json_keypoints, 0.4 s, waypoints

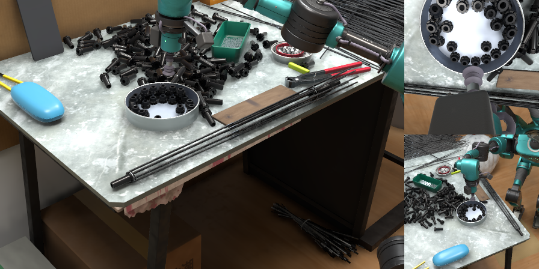R 685 -202 788, 10 1 -99, -48 -87 -6, 40. Camera 549 895 1344, 5 -84 -54, -100 -7 1
{"arm": {"points": [673.5, -204.1, 907.0, 699.8, -176.0, 789.5, 670.9, -228.5, 785.8]}}

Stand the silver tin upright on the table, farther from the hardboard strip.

{"arm": {"points": [680.7, -209.6, 881.4, 707.8, -182.1, 763.9, 678.3, -234.1, 760.2]}}
